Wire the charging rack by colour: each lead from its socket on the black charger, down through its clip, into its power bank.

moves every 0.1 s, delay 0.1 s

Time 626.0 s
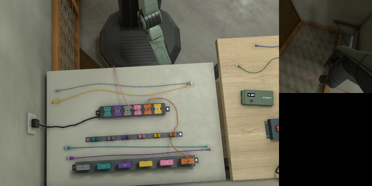C578 R484918349420539546450498414015t519532648i520581650m508552590r487548580e512845415

R504483502
R502491501
hold
hold
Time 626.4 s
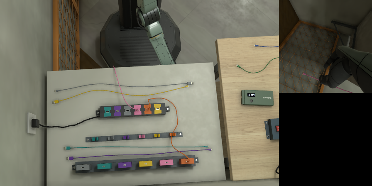C578 R485913350420538546450498413015t519532648i520581650m508552590r487548580e511845417

hold
R500503500
R500509500e500509500
R500517500e499518501
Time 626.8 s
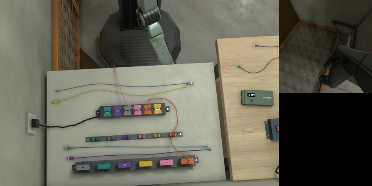C578 R485915350420538546450498414015t519532648i520581650m508552590r487548580e511847417

R500520501e499522501
R500519500e499520501
R500513500e500515501
R500505500
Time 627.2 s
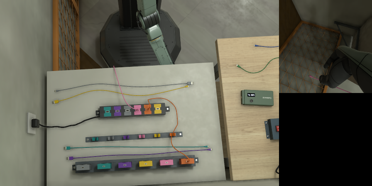C578 R485923350420538546450498414015t519532648i520581650m508552590r487548580e511855417

hold
hold
hold
R501496499
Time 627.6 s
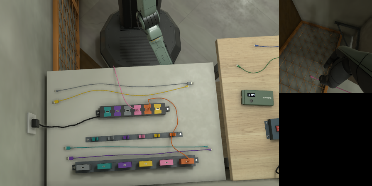C578 R485923350420538546450498414015t519532648i520581650m508552590r487548580e511855417

R502491498
R504486498500501499500
R504484498501502499500
R503486498501502499500
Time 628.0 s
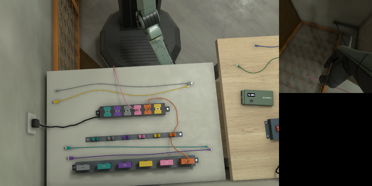C578 R487918349421539547449499414015t519532648i520581650m508552590r487548580e511856418

R502489499
R501494500
hold
R500500500
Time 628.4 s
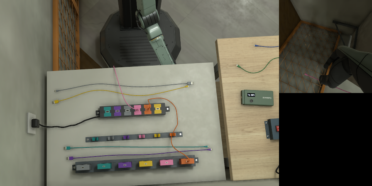C578 R487915349421539548448500415015t519532648i520581650m508552590r487548580e510856419

hold
hold
R498504502
R495509503
R490516506
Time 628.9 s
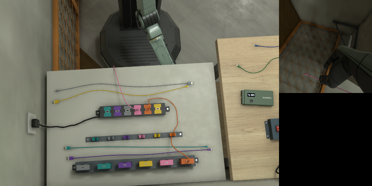C578 R486917349421539548448500415015t519532648i520581650m508552590r487548580e510856419

R486522509
R483526510
R483525511
R483521511499500499500
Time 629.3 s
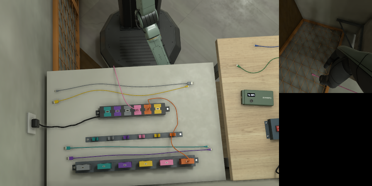C578 R478928354421539548448500415015t519532648i520581650m508552590r487548580e509856419

R484516510
R485511509
R486506509500500500500
R489503507
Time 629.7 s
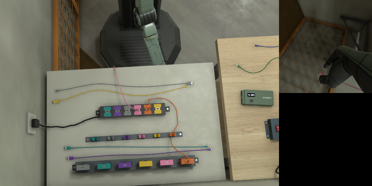C578 R472933358422539549447500415015t519532648i520581650m508552590r487548580e507856423

R491502505
R494501503
R496500502
hold
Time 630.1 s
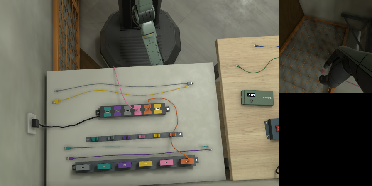C578 R470933360422539548447500415015t519532648i520581650m508552590r487548580e506856425

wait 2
R499500501t500503500i500496500
R498500501t500504500i500495500
R497500501t500504500i500495500
R497500501t500504500i501495500
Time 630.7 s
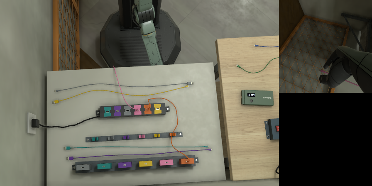C578 R469933360422539548447500415009t519536648i521576651m508552590r487548580e506856425

Rt500503500i501495500
Rt500503500i501495500
Rt500503500i500495500
Rt500504500i500495500
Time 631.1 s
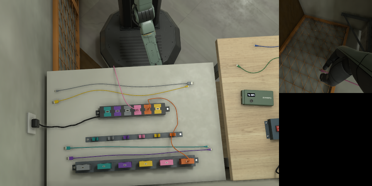C578 R468933360422539548447500415003t520539648i522571651m508552590r487548580e506857426

Rt500504500i501494500
Rt500504500i501494500
Rt500504500
Rt500504500i500496499
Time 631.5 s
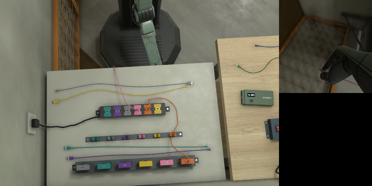C578 R468933360422539548447500415000t520543649i522566651m508552590r487548580e506857426

Rt500503499i501494498
Rt501509497i502488496m500500497r500500497
Rt502515494i503483493m500499496r500500496
Rt502517494
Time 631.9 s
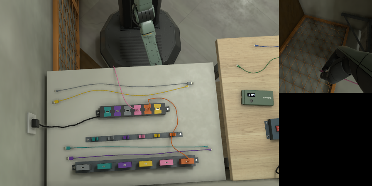C578 R468933360422539548447500415000t519544649i523563650m508552588r487548578e506857426

Ri503483493m500500496r500500496
Ri503483494m500500496
Rm500500496r500500497
Rm500500496r500501497
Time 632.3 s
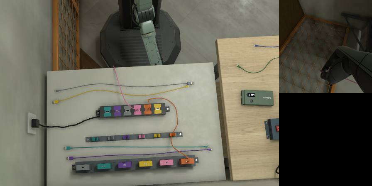C578 R468933360422539548447500415000t519544648i523562650m508552583r487548574e506857426

R499496500499504499500t502518495i503482493m500500496r500501497
R499491499498509497500
R504483496496514495500m500501497r500501497
R512476494492516495500
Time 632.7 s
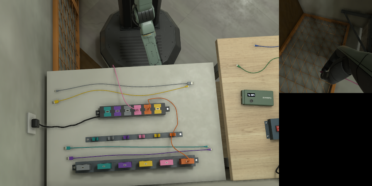C578 R469929360430545556437499422000t518543649i523561650m508552578r487550570e506856424

R527472493488510497500t503520494i503482493m500501498
R539472495486501501500m500501498r500502499
R541477503487493503500
R538482510489488504500t505521493i502482492m500501499
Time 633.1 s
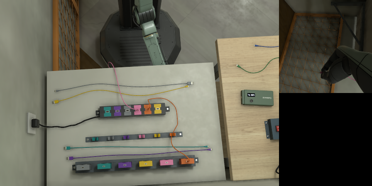C578 R482919357434555551433487427000t516544649i525560650m508553576r487551568e506857427

R528486518493488501500
R513490527498492497500
R499494529502497494500
R491497523505501493500
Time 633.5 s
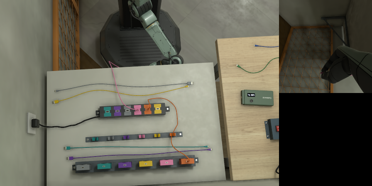C578 R491914366428560535444481419000t515544649i523560650m508554575r487552568e498856440

R491500514506503495500
hold
hold
hold
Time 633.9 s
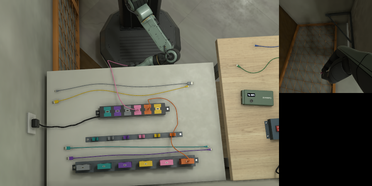C578 R489913371433562541441489420000t515544649i523560650m508554575r487552568e496856443

hold
hold
R500499500
R500494500e500494500
R500486500e500486500
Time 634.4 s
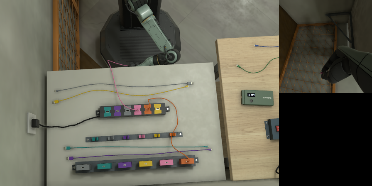C578 R489912371433562541441489420000t515544649i523560650m508554575r487552568e496855443

R500480500e500480500
R500480500e500479500
R500484500e500482500
R500492500e500490500
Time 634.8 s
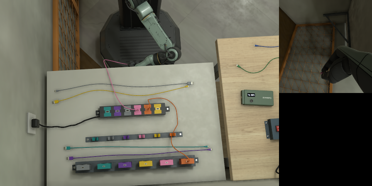C578 R489905371433562541441489420000t515544649i523560650m508554575r487552568e496846443

hold
hold
R500499500
hold
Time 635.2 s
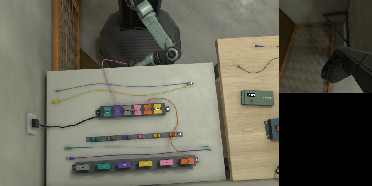C578 R489903371433562541441489420000t515544649i523560650m508554575r487552568e496846443

hold
R497500504502502497500
R493500508504505493500
R489499512507508488500
R486498515508510484500
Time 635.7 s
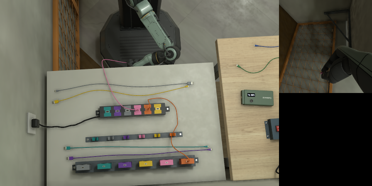C578 R486904375443566549435501424000t515544649i523560650m508554575r487552568e496845445

R485497515508510482500
R488495513506510482500
R490493510504509482500
R490493508503508482500
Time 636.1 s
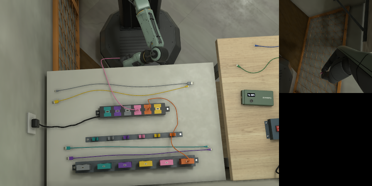C578 R483902381468572561428524435000t515544649i523560650m508554575r487552568e499845451

R490492505501507483500
R492490502498506485500
R495493500498504491500
hold
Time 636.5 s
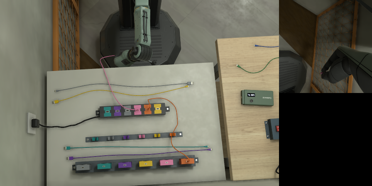C578 R480899383494577563430542442000t515544649i523560650m508554575r487552568e504845452

hold
hold
Rt506519494i503483493
Rt506518495i503484494
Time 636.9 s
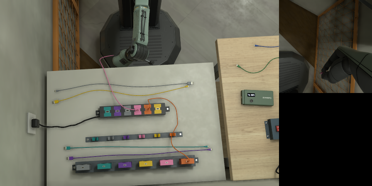C578 R480899383494577563430542442000t515544649i523560650m508554575r487552568e504845452

Rt505517495i502485494
Rt505515495i500485494
Rt505515496i500487495
hold
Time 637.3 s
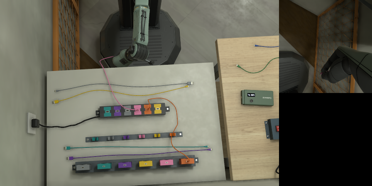C578 R480899383494577563430542442000t514542649i523558649m508554575r487552568e504845452

Ri502489496
hold
hold
Rt506516496
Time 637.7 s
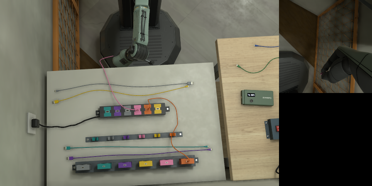C578 R480899383494577563430542442000t515543649i523559649m508554575r487552568e504845452

hold
hold
R504500500501497502500
R509501499502494504500
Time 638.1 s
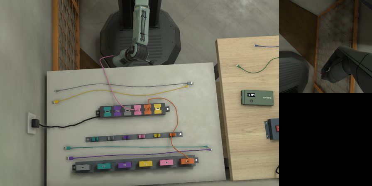C578 R480899383492577564431542441000t514543650i523559649m508554575r487552568e504845452

R514503499504490507500
R519504498506487510500
R520504497505486511500
R519504498504486511500
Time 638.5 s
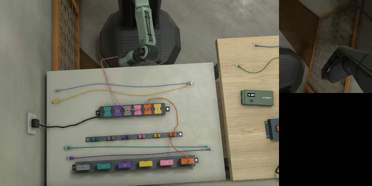C578 R486900382473571565436538433000t514543650i523559649m508554575r487552568e499845450

R518506497504485512500
R518508495503484513500
R513512493501485513500
R506517492500487512500
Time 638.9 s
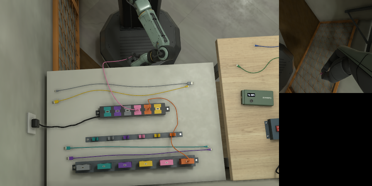C578 R493903379441558557448528419000t514543650i523559649m508554575r487552568e496846445

R497520491500491508500
R490521490499496504500
R485522492
R481522493499502500500
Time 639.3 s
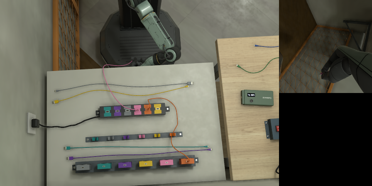C578 R490911375432552552453523415000t514543650i523559649m508554575r487552568e497846442

R479520494498504498500
R478518495497505497500
R480515493495503499500
R484510490493501501500
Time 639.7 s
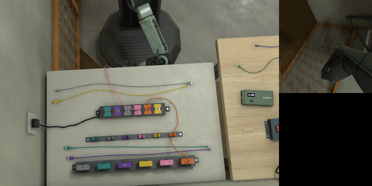C578 R480920372436555554448521417000t514543650i523559649m508554575r487552568e500846441

R490504487492496505500
R496500484492491511500
R499501484494488514500
R498505486497486514500
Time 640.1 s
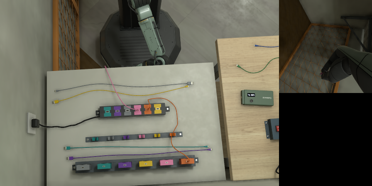C578 R476921365424550541456505411000t514543650i523559649m508554575r487552568e500846439

R497507490499488512500
R497506495500492508500
R498504498500495504500
hold
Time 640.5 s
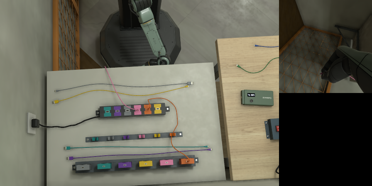C578 R475924362413539530468500405000t514543650i523559649m508554575r487552568e501847436

hold
R499500499
R496501499
R492501499
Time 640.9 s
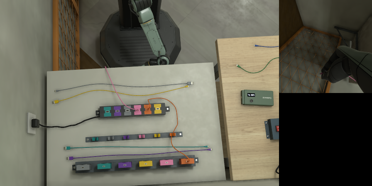C578 R474924361413539529468500405000t514543650i523559649m508554575r487552568e501847436

R486502499
R481503498
R479503498
R480503498
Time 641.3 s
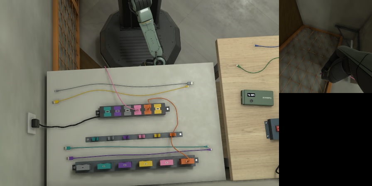C578 R466925361413539530468500405000t514543650i523559649m508554575r487552568e501846438

R485503499
R490502500
hold
R499500500
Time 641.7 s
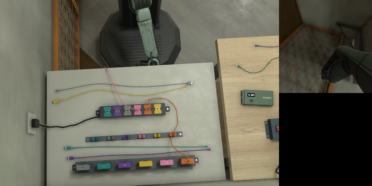C578 R461926360413539530468500405000t514543650i523559649m508554575r487552568e502846438

hold
hold
Rt506514496i501492497m500500501r500499500
Rt505504498i499503500m500499506r500498505
Rt505494499i498516501m500499507r499499507
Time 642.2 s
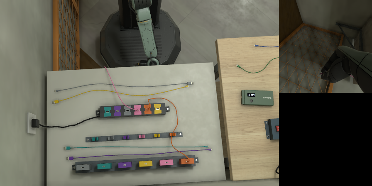C578 R461926360413539529468500405000t515543650i523559649m508554576r487552568e502846438

Rt505490499i498519500m500498510r500498510
Rt503489500i497521499m500499509r500498508
Rt501493500i499511499
Rt500498500i499503500
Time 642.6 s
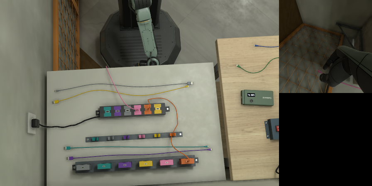C578 R461926360413539529468500405013t520533649i520579650m508552588r487549579e502846438

hold
hold
hold
hold
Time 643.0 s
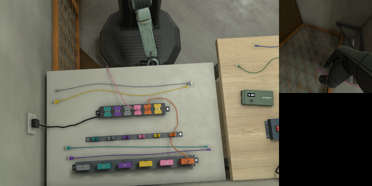C578 R461926360413539529468500405015t520532649i520580650m508552589r487548580e502846438

hold
hold
hold
R501500499
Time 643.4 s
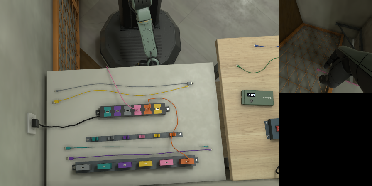C578 R461926360413539529468500405015t520532649i520580650m508552589r487548580e502846438

R502500499
R505500498
R509499497
R511499496
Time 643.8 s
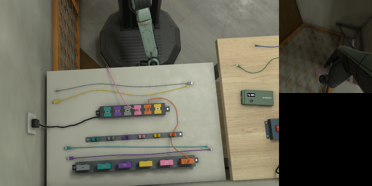C578 R464926359413539529468500405015t520532649i520580650m508552589r487548580e502847437

R512499496
R512499496
R511500496
R509500497
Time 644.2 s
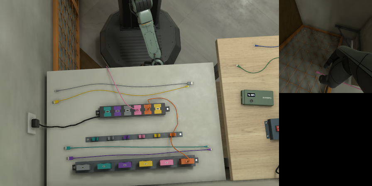C578 R468926358413539529468499405015t520532649i520580650m508552589r487548580e503847434

R506499498
R503499498
R502500499
hold
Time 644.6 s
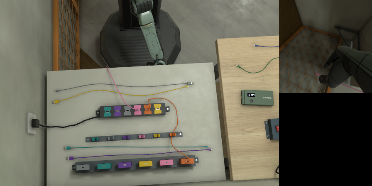C578 R471925357413539529468500405015t520532649i520580650m508552589r487548580e503847433

hold
hold
R498501499500504500500
R496503497500508501500
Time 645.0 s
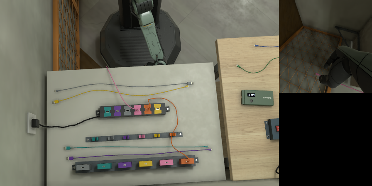C578 R470926357414539533464499407015t520532649i520580650m508552589r487548580e504847431

R494505494500513501500
R492506493500518500500
R490506494500519500500
R489506498500516500500
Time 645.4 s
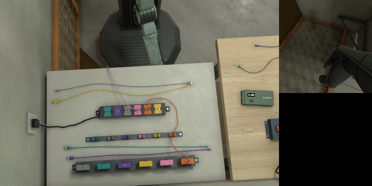C578 R467928355423538551444499417015t520532649i520580650m508552589r487548580e509845414

R488505503500510500500
R488504507500505500500
R489503508
R492502507
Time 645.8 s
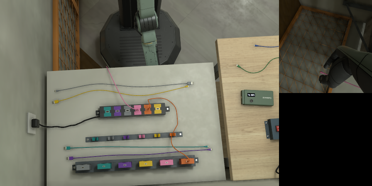C578 R462930358429538559436499423014t520532649i520580650m508552589r487548580e508844409

R495500504
R497500502
R498500501
hold
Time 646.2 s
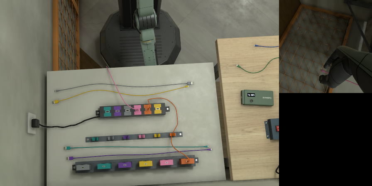C578 R461930359429538559436499423014t520532649i520580650m508552589r487548580e508844411

R500500500
hold
Rt500502500
Rt500506500i501496500
R499500500t500509500i501493500
R498500500t500505500i501490500
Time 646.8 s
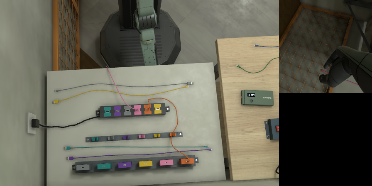C578 R461930359429538559436499423008t520537649i521577650m508552589r487548580e508844411

R498501500t500504500i500496500
Rt500504500i500496500
Rt500502499
Rt500507498i501493498m500500498r500500498
